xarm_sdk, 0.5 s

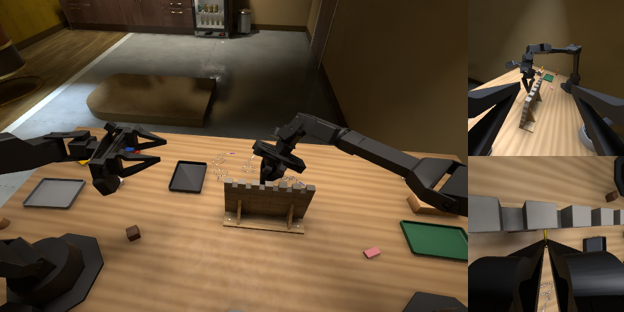R 352 -23 121, -29 39 -87, -5 91 42, 4. L 256 209 297, 20 -98 -9, -95 -21 22, 66. Camera -52 3 630, 69 10 -72, 15 -99 1
right.set_servo_cartesian([351.8, -22.7, 120.9, 154.2, -14.2, -170.3])
right.set_gripper_position(46)
left.set_servo_cartesian([256.0, 209.3, 296.8, 112.9, -76.3, -10.9])
left.set_gripper_position(850)

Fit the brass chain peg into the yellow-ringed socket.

right.set_servo_cartesian([348.7, -23.1, 121.0, 154.2, -14.1, -170.4])
right.set_gripper_position(0)
left.set_servo_cartesian([256.0, 209.3, 296.7, 112.7, -76.2, -10.6])
